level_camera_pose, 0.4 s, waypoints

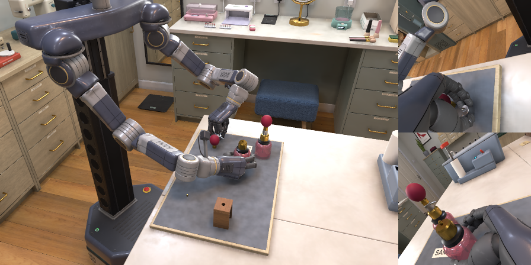R 140 713 894, 37 38 85, 92 0 -40, 52, tips 15 12 125, 24 80 125, 6 79 125, -10 43 56, -22 42 50. L 71 737 1053, 6 99 -16, 93 0 37, 11, tips 16 -34 124, 24 -59 125, 7 -60 125, -10 -40 60, -21 -40 54. Base. Camera 767, -1 56 83, 100 1 0
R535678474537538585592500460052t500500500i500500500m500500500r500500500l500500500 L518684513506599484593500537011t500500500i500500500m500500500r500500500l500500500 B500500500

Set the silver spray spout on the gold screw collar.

R535678474537538585592500460037t501517498i500491499m500492498r500499501 L518678512507598483593500538000t500492498i499503499m500505498r500499497l500499498
